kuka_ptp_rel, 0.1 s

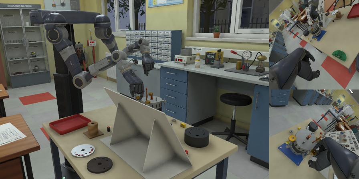R joints -26 28 15 89 -21 -82 19, 563 -124 988, 0 -1 -100, 98 -22 0, 24, tips 15 21 124, 15 77 126, 7 43 74, -10 39 65, -22 40 58. L joints 88 44 -78 111 69 -82 -34, 404 271 1022, 0 0 -100, -70 71 0, 23, tips 15 -21 125, 15 -73 125, 7 -44 74, -10 -40 66, -22 -39 59. Torso joints 699. Base. Camera 1171 -1107 1360, -51 81 -28, 85 53 -3

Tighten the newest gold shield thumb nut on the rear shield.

R: PTP_REL {A1 0.30, A2 -1.04, A3 0.24, A4 1.51, A5 0.52, A6 -0.33, A7 -0.65}
R: GRIP(22.9)
L: PTP_REL {A1 0.06, A2 -0.02, A3 -0.01, A4 0.05, A5 0.01, A6 -0.02, A7 -0.01}
L: GRIP(23.0)
